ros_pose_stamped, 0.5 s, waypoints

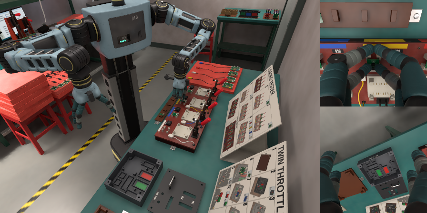R 418 -359 258, 0 0 -100, 0 100 0, 112, tips 19 -66 131, 19 66 131, -19 66 131, -19 -66 131. L 373 115 71, -1 0 -100, -42 91 0, 0, tips 19 7 130, 19 -6 130, -19 -11 132, -19 10 131. Base. Camera 981 -472 707, -62 46 -64, 62 78 -5
right_pose: {position: {x: 0.4177, y: -0.3594, z: 0.2577}, orientation: {x: 0.000, y: -1.000, z: -0.001, w: 0.001}}
right_gripper: {position: 0.1117}
right_thumb: {thumb_x: 0.0186, thumb_y: -0.0658, thumb_z: 0.1312}
right_index: {index_x: 0.0186, index_y: 0.0657, index_z: 0.1312}
right_middle: {middle_x: -0.0186, middle_y: 0.0657, middle_z: 0.1312}
right_ring: {ring_x: -0.0186, ring_y: -0.0657, ring_z: 0.1312}
left_pose: {position: {x: 0.3727, y: 0.1154, z: 0.0711}, orientation: {x: 0.214, y: -0.977, z: -0.001, w: 0.002}}
left_gripper: {position: 0.0000}
left_thumb: {thumb_x: 0.0186, thumb_y: 0.0071, thumb_z: 0.1302}
left_index: {index_x: 0.0186, index_y: -0.0064, index_z: 0.1302}
left_middle: {middle_x: -0.0186, middle_y: -0.0109, middle_z: 0.1316}
left_ring: {ring_x: -0.0186, ring_y: 0.0095, ring_z: 0.1313}
base: {forward: 0.0000, left: 0.0000, turn_left: 0.000}

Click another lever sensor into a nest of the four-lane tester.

right_pose: {position: {x: 0.4176, y: -0.3598, z: 0.2576}, orientation: {x: 0.000, y: -1.000, z: -0.001, w: 0.001}}
left_pose: {position: {x: 0.3750, y: 0.1170, z: 0.0629}, orientation: {x: 0.218, y: -0.976, z: -0.005, w: 0.015}}
left_gripper: {position: 0.0004}
left_thumb: {thumb_x: 0.0186, thumb_y: 0.0053, thumb_z: 0.1303}
left_index: {index_x: 0.0186, index_y: -0.0041, index_z: 0.1291}
left_middle: {middle_x: -0.0186, middle_y: -0.0044, middle_z: 0.1295}
left_ring: {ring_x: -0.0186, ring_y: 0.0030, ring_z: 0.1291}
